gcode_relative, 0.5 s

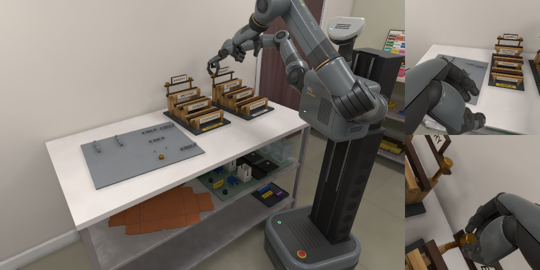R 340 -827 220, -7 -14 -99, 78 -63 3, 16, tips 16 32 123, 25 64 124, 6 64 124, -13 40 64. L 466 -3 522, -40 -34 -85, -76 64 10, 29, tips 17 -24 123, 26 -70 125, 6 -70 124, -15 -70 121. Base. Camera 885 899 728, -22 -85 -48, -96 27 -3

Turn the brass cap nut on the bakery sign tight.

T1 G91 G1 X2.5 Y-0.7 Z-0.1 A-0.2 B-0.1 C-49.0 S0.7
T1 M100 (thumb) -0.9 -5.9 2.6
T1 M100 (index) 0.0 1.5 0.4
T1 M100 (middle) 0.0 1.2 1.2
T1 M100 (ring) -0.1 0.1 -4.8
T2 G91 G1 X0.0 Y0.0 Z0.0 A0.0 B0.0 C0.0 S29.1
